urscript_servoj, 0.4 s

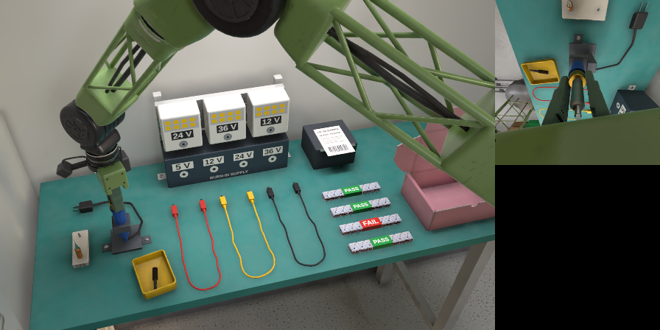R joints 2 60 80 0 40 121, 1009 -29 136, 0 0 -100, 84 -55 0, 27. Torso joints 816. Base. Camera 431 522 931, 32 -67 -67, -90 -43 0
servoj([0.0314, 1.0453, 1.4031, 0.0051, 0.6945, 2.1127])
rq_move(189)
set_torso([0.816])
set_base([0.000, 0.000, 0.0000])

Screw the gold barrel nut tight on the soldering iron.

servoj([0.0320, 1.0458, 1.4014, 0.0036, 0.6965, 1.8062])
rq_move(153)
set_base([0.000, 0.000, -0.0005])
